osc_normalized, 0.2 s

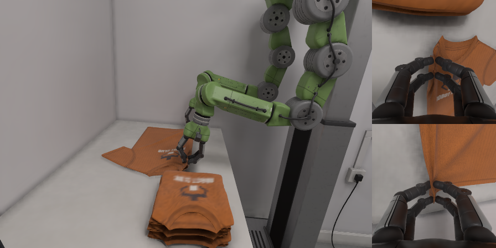R 418 -227 52, 23 0 -97, 97 0 23, 0, tips 18 -10 145, 18 6 144, -18 8 144, -18 -7 144. L 418 186 51, 23 0 -97, 97 0 23, 1, tips 19 10 144, 18 -7 143, -18 -7 143, -18 9 144. Base. Camera 406 918 435, 3 -95 -32, -100 -6 7

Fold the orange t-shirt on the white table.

[-0.076, 0.005, -0.054, 0.002, -0.044, 0.000, 1.00, 0.000, 0.000, 0.000, 0.000, 0.000, 0.000, 0.000, 0.000, 0.000, 0.000, 0.000, 0.000, -0.075, 0.002, -0.052, -0.012, -0.045, 0.001, 1.00, 0.000, 0.000, 0.000, 0.000, 0.000, 0.000, 0.000, 0.000, 0.000, 0.000, 0.000, 0.000, 0.000, 0.000, 0.000]
